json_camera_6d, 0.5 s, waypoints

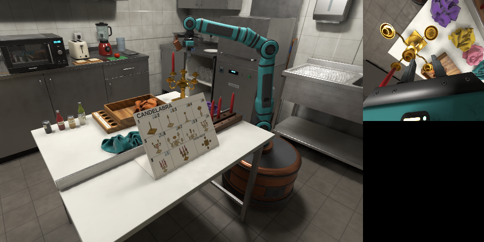R 47 -431 1472, -2 88 48, 16 47 -87, 40. Base. Camera 663, 2 -88 -47
{"arm": {"position": [0.047, -0.431, 1.472], "rotation": [0.986, -0.062, 0.152, 0.163, 0.473, -0.866], "gripper": 0.040}, "base": [0.000, 0.000, 0.000]}

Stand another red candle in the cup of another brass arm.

{"arm": {"position": [0.157, -0.289, 1.365], "rotation": [0.986, -0.060, 0.153, 0.163, 0.467, -0.869], "gripper": 0.040}, "base": [0.000, 0.000, 0.000]}
